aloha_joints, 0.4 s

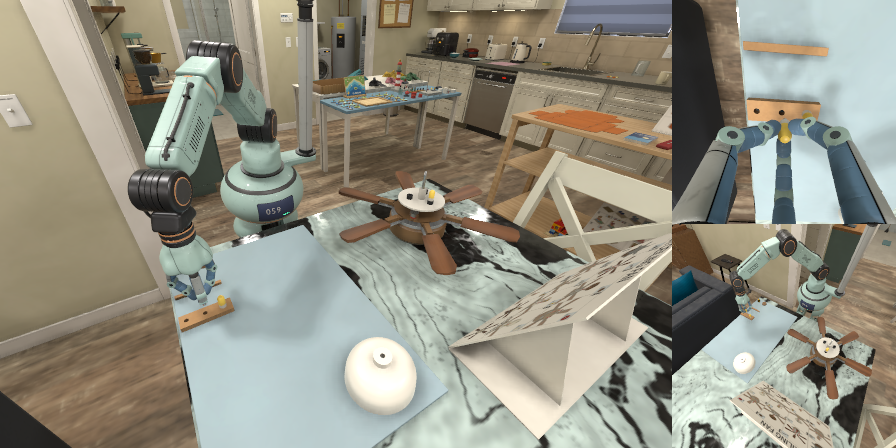R joints 33 42 73 5 58 -99, 505 -330 79, 1 -1 -100, 43 90 0, 11, tips 0 -12 146, 12 7 146, -12 6 146. Torso joints 282. Base. Camera 1042 -300 574, -71 41 -57, 50 86 0
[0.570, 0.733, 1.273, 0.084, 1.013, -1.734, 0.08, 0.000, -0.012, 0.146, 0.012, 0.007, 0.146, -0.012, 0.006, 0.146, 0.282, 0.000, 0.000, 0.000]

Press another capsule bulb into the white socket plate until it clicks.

[0.457, 0.547, 1.442, 0.070, 1.026, -1.649, 0.00, 0.000, -0.002, 0.141, -0.001, 0.000, 0.139, 0.000, 0.000, 0.139, 0.282, 0.000, 0.000, 0.000]
